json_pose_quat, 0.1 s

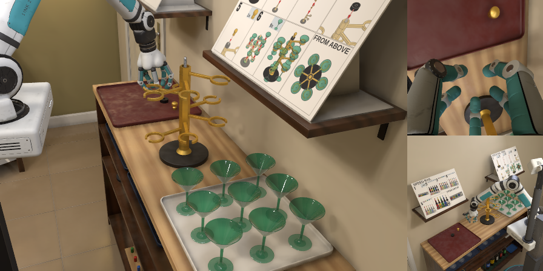R 517 369 1018, 21 3 -98, 53 -84 8, 49, tips 0 -32 147, 31 -10 146, 19 26 147, -19 26 147, -31 -10 146. Base. Camera 351 -1014 1587, 21 85 -49, 97 -23 4
{"arm": {"position": [0.517, 0.369, 1.018], "rotation": [0.013, 0.954, 0.280, 0.104], "gripper": 0.049, "thumb": [0.000, -0.032, 0.147], "index": [0.031, -0.010, 0.146], "middle": [0.019, 0.026, 0.147], "ring": [-0.019, 0.026, 0.147], "little": [-0.031, -0.010, 0.146]}, "base": [0.000, 0.000, 0.000]}

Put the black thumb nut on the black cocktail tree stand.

{"arm": {"position": [0.510, 0.402, 0.989], "rotation": [0.020, 0.928, 0.354, 0.114], "thumb": [0.000, -0.033, 0.146], "middle": [0.019, 0.027, 0.146], "ring": [-0.019, 0.026, 0.146], "little": [-0.031, -0.010, 0.147]}}
